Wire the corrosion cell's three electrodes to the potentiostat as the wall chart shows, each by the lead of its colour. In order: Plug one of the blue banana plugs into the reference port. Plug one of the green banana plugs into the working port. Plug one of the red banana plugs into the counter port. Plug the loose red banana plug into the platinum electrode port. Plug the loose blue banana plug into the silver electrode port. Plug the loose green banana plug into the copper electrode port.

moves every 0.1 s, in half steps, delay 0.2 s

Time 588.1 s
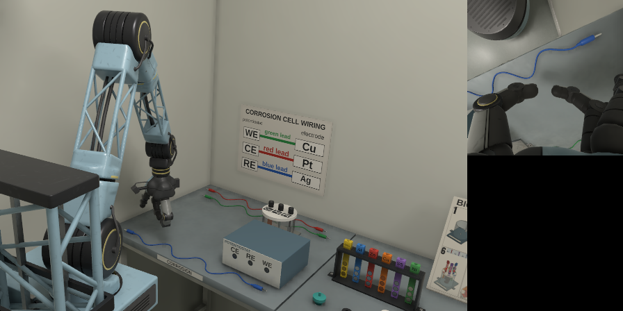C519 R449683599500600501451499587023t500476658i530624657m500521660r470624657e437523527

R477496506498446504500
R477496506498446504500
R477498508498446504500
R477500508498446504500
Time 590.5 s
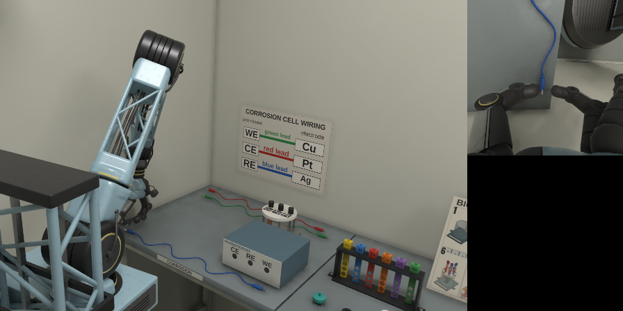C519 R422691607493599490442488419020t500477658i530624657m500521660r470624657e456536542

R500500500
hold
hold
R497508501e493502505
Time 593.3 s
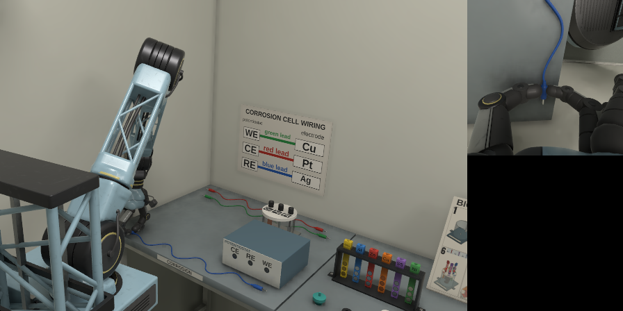C519 R421701608493599490444488418005t500483658i530625657m500511660r470625657e455542549

Ri500495504r500495504
Ri500497502m500496498r500497502
Rt500501499i500502499m500499499r500502499
R501498498t500503498i500506495m500495497r500506495
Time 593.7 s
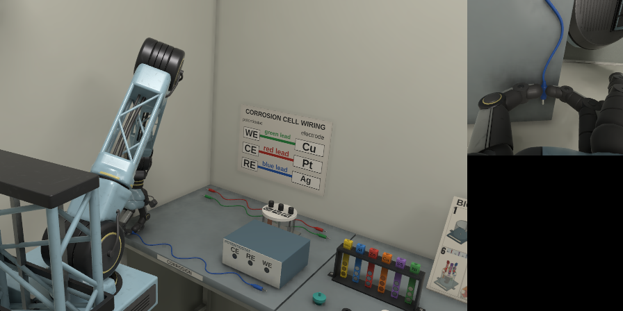C519 R421701608493599490444488418004t500483658i530618662m500511660r470618662e455542549

Rt500511494i500501500m500483490r500501500
Rt500518489i500494505m500473481r500494505
Rt500520487m500471478
Ri500492506m500470477r500492506
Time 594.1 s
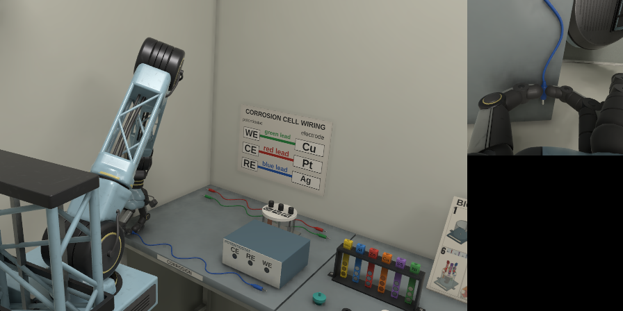C519 R421700608493599490444488418003t500484658i530622660m500510660r470622660e455541549

Ri500492506r500492506
Ri500492505r500492505
Ri500492505r500492505
hold
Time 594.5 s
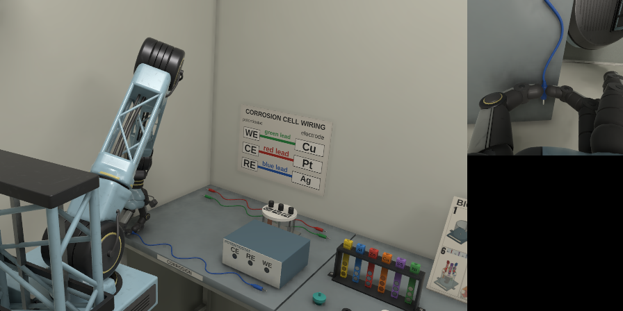C519 R421700608493599490444488418003t500485658i530612667m500510660r470612667e455541549

R500496500i500493504r500493504
R500484500
R502468501
R504440505i500496502r500496502
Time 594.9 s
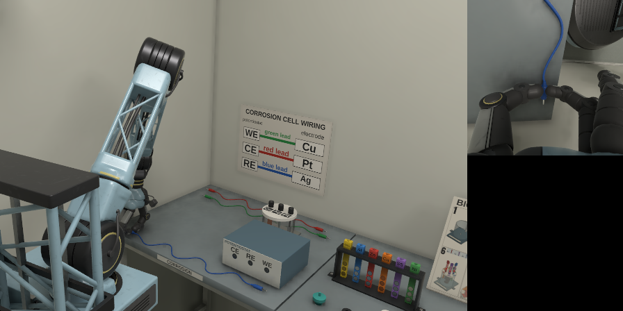C519 R421700608493599490444488418003t500485658i530603672m500510660r470603672e455541549

R506416506499502502500
R511396508499504502500
R514384512500506500500i500498501r500498501
R517378516500508500500
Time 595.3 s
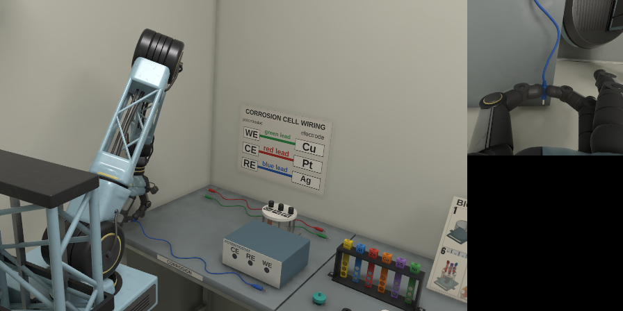C519 R423683609493599490442488419003t500485658i530599675m500510660r470599675e456533538

R519380515500510500500
R522380518499510502500e481466447
R524380519497508501500e482472454
R524380519498508499500
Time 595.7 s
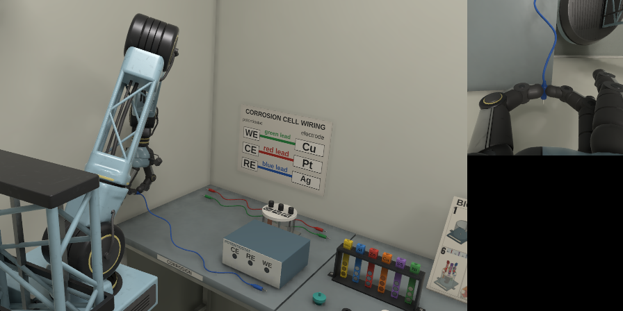C519 R427657612492599491437488423002t500485658i530598675m500510660r470598675e453524524

R525382520498510499500
R526382523500510500500
R527382526499510502500
R528382524499510502500
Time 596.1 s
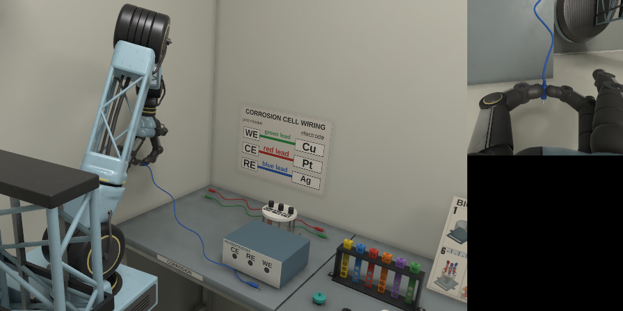C519 R432631617491599492432488428002t500485658i530598675m500510660r470598675e450520516

R527384526498510499500
R529384527498508499500
R531386528500508500500
R531396528500508500500
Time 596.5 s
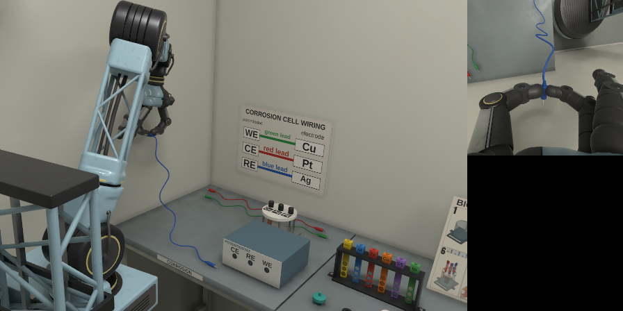C519 R438606622490599492427487433002t500485658i530598675m500510660r470598675e449519514

R526408523498506499500
R519434519
R514460512
R508480506
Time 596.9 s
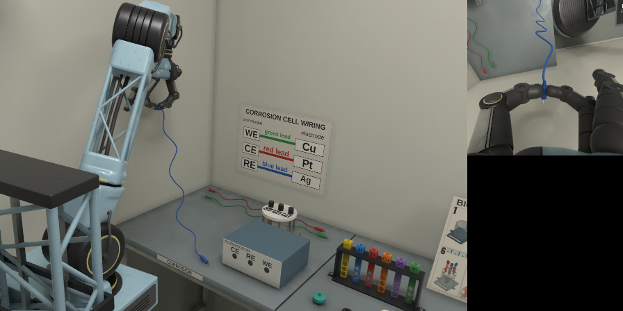C519 R443587627490599492425487436002t500485658i530598675m500510660r470598675e450520516

R503492504
R501496503
hold
hold
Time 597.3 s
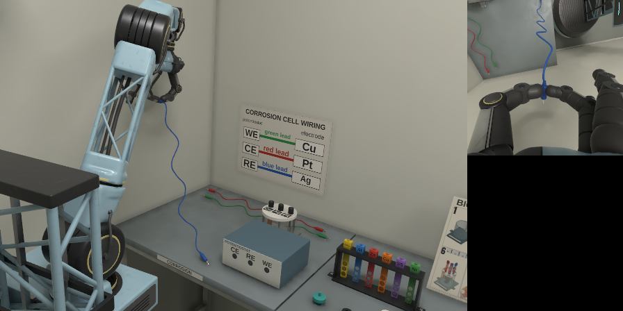C519 R444583628490599492425487436002t500485658i530598675m500510660r470598675e451521518

hold
hold
hold
hold
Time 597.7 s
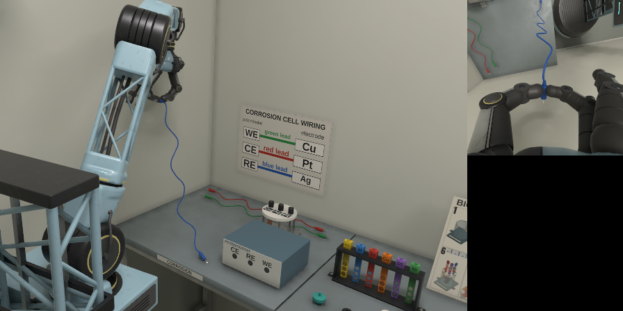C519 R444583628490599492424487436002t500485658i530598675m500510660r470598675e451521518

hold
hold
hold
hold
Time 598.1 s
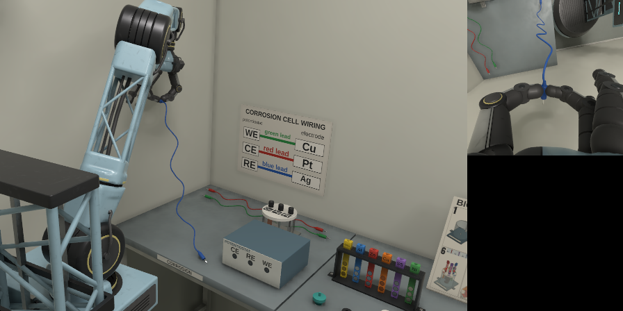C519 R444583628490599492424487436002t500485658i530598675m500510660r470598675e451521518

hold
hold
hold
hold
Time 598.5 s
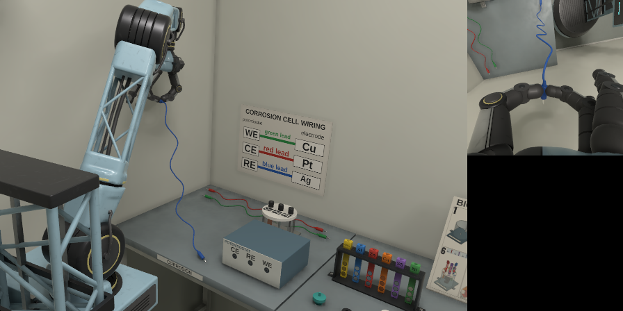C519 R444583628490599492424487436002t500485658i530598675m500510660r470598675e451521518

hold
hold
hold
hold
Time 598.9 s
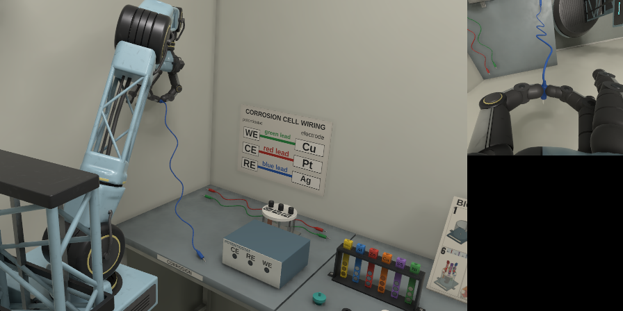C519 R444583628490599492424487436002t500485658i530598675m500510660r470598675e451521518

hold
hold
hold
hold
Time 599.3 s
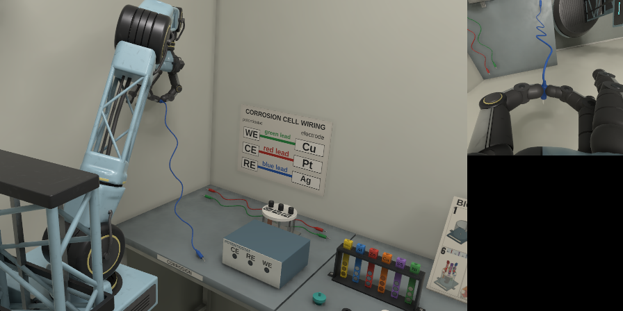C519 R444583628490599492424487436002t500485658i530598675m500510660r470598675e451521518

R500494500
R499486502
R500476504
R500466504
R502454505
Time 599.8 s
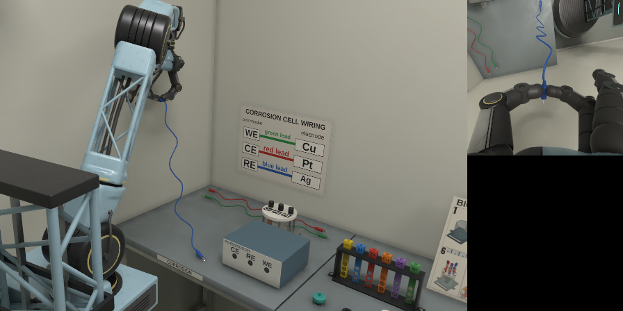C519 R444582628490599492424487436002t500485658i530598675m500510660r470598675e451521518

R505444503
R513436500
R523430492
R540434472
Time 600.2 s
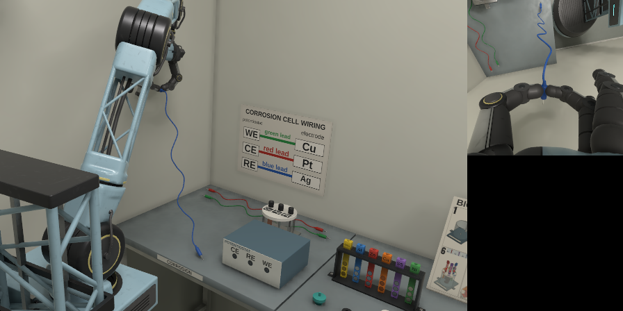C519 R444573629490599492425487436002t500485658i530598675m500510660r470598675e451522521

R557450449
R569478430
R571506422
R569528421500502500500
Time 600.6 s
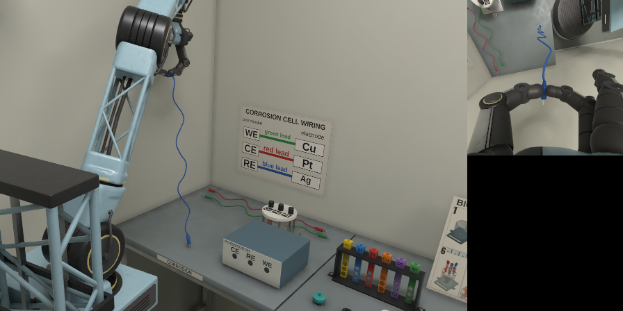C519 R452559624490599492425487436002t500485658i530598675m500510660r470598675e451521517

R565540421499504502500
R562548422500510504500
R561554424499516506500
R558558425499524511500
